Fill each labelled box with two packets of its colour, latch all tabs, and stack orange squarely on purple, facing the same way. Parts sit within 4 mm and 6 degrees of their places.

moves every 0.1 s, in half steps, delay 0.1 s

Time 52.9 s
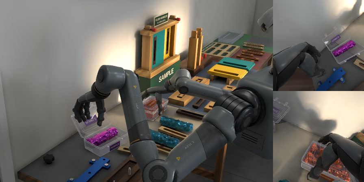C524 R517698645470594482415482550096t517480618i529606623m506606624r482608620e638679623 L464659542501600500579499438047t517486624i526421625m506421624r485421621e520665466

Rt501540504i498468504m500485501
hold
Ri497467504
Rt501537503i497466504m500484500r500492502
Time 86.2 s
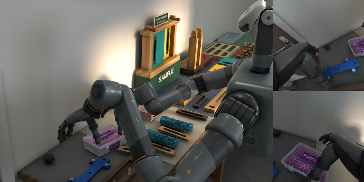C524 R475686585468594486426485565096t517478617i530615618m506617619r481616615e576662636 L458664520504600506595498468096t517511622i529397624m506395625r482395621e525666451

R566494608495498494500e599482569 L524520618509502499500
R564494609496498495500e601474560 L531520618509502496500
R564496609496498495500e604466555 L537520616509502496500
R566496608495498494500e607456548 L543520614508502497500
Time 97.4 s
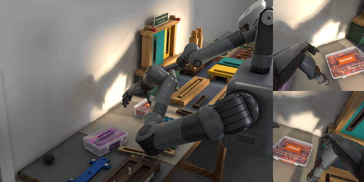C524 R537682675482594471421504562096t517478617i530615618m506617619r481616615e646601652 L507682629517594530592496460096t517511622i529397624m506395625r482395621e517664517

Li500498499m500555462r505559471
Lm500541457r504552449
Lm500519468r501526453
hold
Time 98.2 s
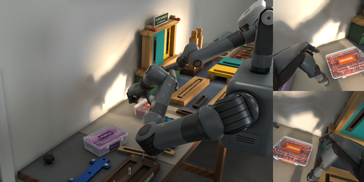C524 R537682675482594471421504562096t517478617i530615618m506617619r481616615e646601652 L507682629517594530592496460068t516513622i529399625m506457577r487460568e517664517

Rt500505503i499494504m500446490r504461501
Rt500509505i499491505m500435469r506429474
Rm500448460r505438454
Rm500477469r502464456
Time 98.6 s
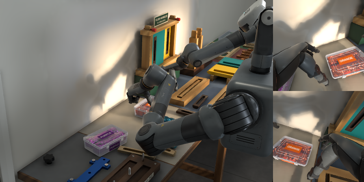C524 R537682675482594471421504562096t517481619i530611621m506581617r483591618e646601652 L507682629517594530592496460068t516513622i529399625m506456575r487460567e517664517

Rt500502501i500498501m500494486
Rm500498493
Ri500499500m500499494r500500494 L501500502i500498499
R496512501t500506502i500494502 L502512503500502500500t501495502i500504500
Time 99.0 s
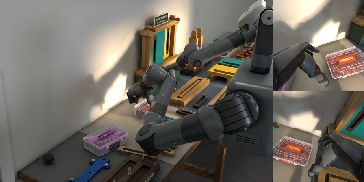C524 R537682675482594471421504562072t517487622i529606624m506544580r487540572e646601652 L507682629517594530592496460068t516513622i529399625m506456575r487460567e517664517

R487530499t500511502i499489501m500500498 L504530509502502499500t500489502i499509500
R482548499501500502500t500512501i499490500 L504548512i499509499e503504498
R480556500t500512500i499490499 L504556512t500489500e495494496
R486556498t499510499i499491499 L500552507t500490500i499505499e496498495
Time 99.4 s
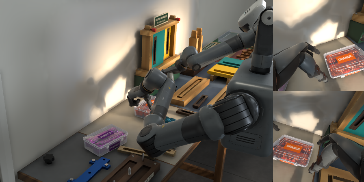C524 R535688675482594471421504562056t517497624i528594626m506543575r487540567e646609655 L508688631518594530591495460054t517504624i528409626m506456575r487460567e517665517

R492548496t500504500i500495500 L502548503t500490500e505508496
R498532497t500520500i498480499m500500497r500500498 L503532500500500497500t500496500i500505500
Rt500505500i500496500m500501500r500501500 Lt500497500
Rt501517499i499485499m500500498r500500498 L500500500500500500500t500491500i499510500m500500498r500500499
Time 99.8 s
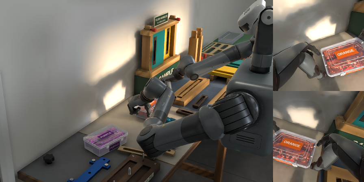C524 R533697674482594471421504562043t517505623i527586625m506544575r487540567e645621658 L508698632518594530591495460042t517494624i527413625m506456575r487460567e518666517

Rt500494500i501508501m500500501r500500501 Lt500500499i500501500m500500499r500499500
Ri501506500m500500501 Lt500493500i499508500m500500499
Ri501509500 L499500498t500503500i500496500m500500501r500500501
hold
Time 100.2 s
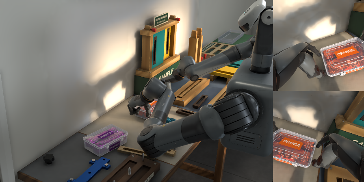C524 R533698674482594471421503562029t517516624i526578625m506544574r487540566e645621658 L508698632519594530591495460035t517489624i527420625m506456574r487460566e518666517

L499500498
hold
hold
R499500498t500501500i500499500 Lt500499500
R496500495 L504500505
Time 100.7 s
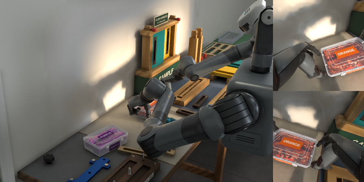C524 R533698674482594471421503562039t517509624i527584625m506544575r487540567e645621658 L508698632519594530591495460038t517491624i527417625m506456575r487460567e518666517

R494500492t500503500i500497500m500500499r500500499 L508500511t500497500i500502500m500500498r500500498
R493500490t500501500m500499500r500501500 L508498514t500499500m500500499r500500499
R495500489t500503500i500497500m500499500r500500501 L507498513i500501500
R495500489t501501500i500497500r500500499 Lt501498500i500502500m500500499r500500499
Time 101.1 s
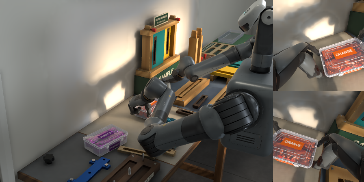C524 R532698673482594472422503562036t516510624i527582625m506544574r487540566e645622658 L509698633518594530591495460036t516490624i527418625m506456574r487460566e518665518

R495498489m500500498r500500498 L507496507m500500498r500500498
R495480489r500500497 L507478507
R495458489m500500497 L507456507m500500498
R493432487 L509430506
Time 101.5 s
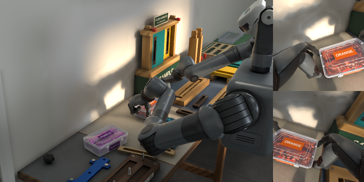C524 R532697673482594472422504563035t516511624i527582625m506543573r487541565e645621658 L509697634518594529592495461035t515489624i527418625m506456572r487460564e518665519

R494418485 L507418503
R481420467498498501500 L492420486502506499500e477472492
R467436445498500501500 L475436466502508499500
R452460424498502501500 L458460446502510499500
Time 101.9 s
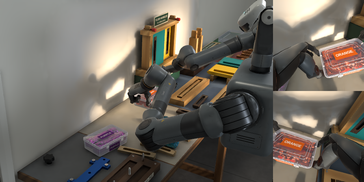C524 R531682671482594472423504564035t516511624i527582625m506543572r487540564e645610656 L507682632518594529592495460035t515489624i527418625m506456571r487460564e515660519

R444482410498504501500 L450482435502510499500
R442494406497504502500 L447494430503510498500
R442496406498502504500 L447498430503512498500
R443498405500502503500 L448498432502512499500e486498426
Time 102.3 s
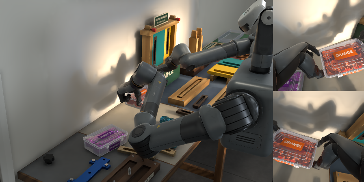C524 R521678656481594473426504568035t516511624i527582625m506543572r487540564e640623659 L496677618519594529590495456035t515489624i527418625m506456571r487460564e510660506

R445496407498504501500 L448498432500512497500
R445496407497504502500 L448498432500512497500
R443498405498504504500e412556495 L448498432502512499500
R443498405500504503500 L448498432502512499500
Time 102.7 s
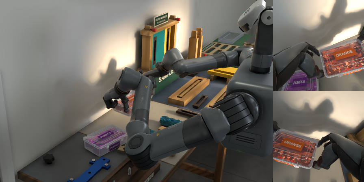C524 R510678639479594474430504571035t516511624i527581625m506543572r487540564e626639661 L482677602521594527587495451035t515488624i527418625m506456571r487460564e508660491

R443496405498504501500 L447498430503512498500
R443496405497504502500 L448498432503510498500
R446498408498502504500 L449498433502510499500
R454498422500502503500 L460498445502510499500
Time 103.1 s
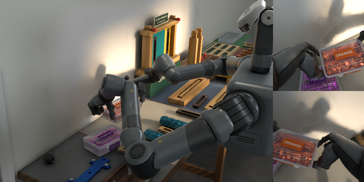C524 R501678623478594476434504575035t515511624i527581625m506543572r487540564e606649657 L471677588522594527585495447034t515488624i527418625m506456571r487460564e508658477

R465498439 L472498461502508499500
R479498461 L490498483502506499500
R491498481497498502500
R496496491
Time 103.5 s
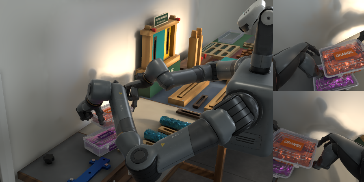C524 R492678610477595477436503577035t516511624i527581625m506543572r487540564e594653652 L461677576523594526583495444034t515488624i527418625m506456571r487460564e509657471

hold
R493496487498496501500e496494501 L508500504
R489498468498496497500e477494492 L502504486501504494500
R484498447498494494500 L495510466501504492500
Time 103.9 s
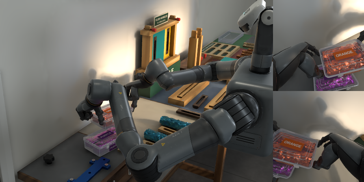C524 R492678610477594476437504577035t515511624i527581625m506543572r487540564e594652652 L461677576523594526582495444034t515488624i527418625m506456571r487460564e509657471

R478504429 L491512447
R476510423497496500500 L490514438
R480522435 L495524452502502499500
R488530457498496501500 L500534473
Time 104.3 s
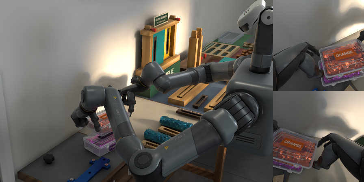C524 R489679598480595476436507577035t516511624i527581625m506543572r487540564e584654647 L458680564526593525582492444034t515488624i527418625m506456571r487460564e512656463

R494530478 L505532494
R496522488 L509522506502504499500
R497512492 L509512509
R497502492
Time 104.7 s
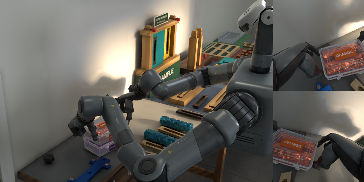C524 R488685594481595476436507577035t516511624i527581625m506543572r487540564e582657644 L456686560526593525582493444034t515488624i527418625m506456571r487460564e514658460

hold
R497498492
Rt501501500i500497500m500501499r500500499 Lt502499500i500503500r500499499
R502498496t501500500i500499500m500501500r500501500 L504500502t502500500i500501500m500500501r500499500
R507496503t501497500i500503500m500500502r500500502e510492510 L499500496t502504500i500498500m500500502r500500502e498492494
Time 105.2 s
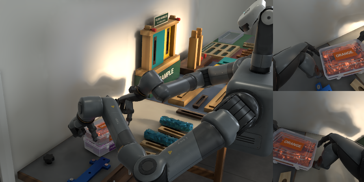C524 R488686594481595476436507577035t516511624i527581625m506544571r487540564e582657644 L456686560526593525582493444034t515488624i527418625m506456571r487459564e514658460

R511492509t501495500i501506500m500500504r500500503 L493498490t502506500i501495500m500500504r500501503
R513486515t500495500 L488492487t501507500m500500503
R513466515 L491472487t500504500
R515442511 L493448487
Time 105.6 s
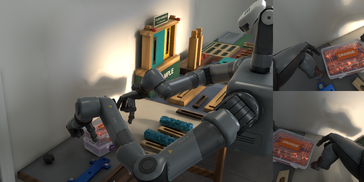C524 R490684595480595475435507576041t517507624i527586625m506544574r487540566e585656646 L455686558527593526582493443041t517493624i527415625m506456575r487460566e514656459

R529428513 L496430481i500499500
R547424518 L499424471
R560426521e531470529 L502420462
R564430523e536468529 L505422456
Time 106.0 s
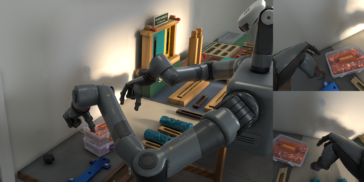C524 R496670598480595475435507576043t517506624i527587625m506544575r487541566e588652650 L454673554526593526582493443043t517495624i527413625m506456575r487460566e513651456

R554440520 L503434460
R539456513 L503452470
R520478508 L501476484
L498492494
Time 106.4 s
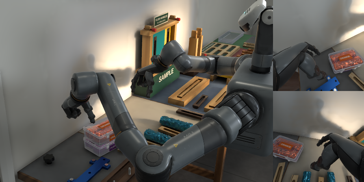C524 R507658602480595475435506576043t517506624i527587625m506544575r487541566e594646655 L455659546526593526581493442043t517495624i527413625m506456575r487460566e513645452

hold
hold
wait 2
L501500502
L502500503
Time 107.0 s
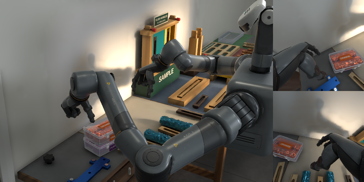C524 R508657603480595475435507576043t517506624i527587625m506544575r487541566e595646655 L455658545527593526581493442043t517495624i527413625m506456575r487460566e513644451

hold
hold
hold
hold
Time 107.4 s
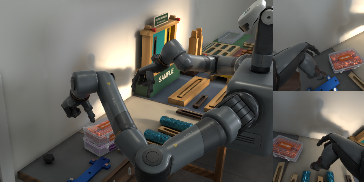C524 R508657603480595475435507576043t517506624i527587625m506544575r487541566e595646655 L455658545527593526581493442043t517495624i527413625m506456575r487460566e513644451

hold
hold
hold
hold
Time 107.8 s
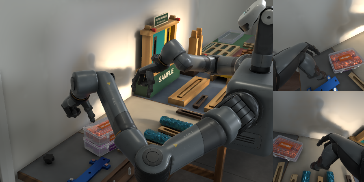C524 R508657603480595475435507576043t517506624i527587625m506544575r487541566e595646655 L455658545527593526581493442043t517495624i527413625m506456575r487460566e513644451

hold
hold
hold
hold
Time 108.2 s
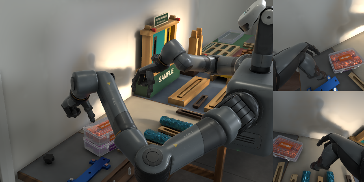C524 R508657603480595475435507576043t517506624i527587625m506544575r487541566e595646655 L455658545527593526581493442043t517495624i527413625m506456575r487460566e513644451

done
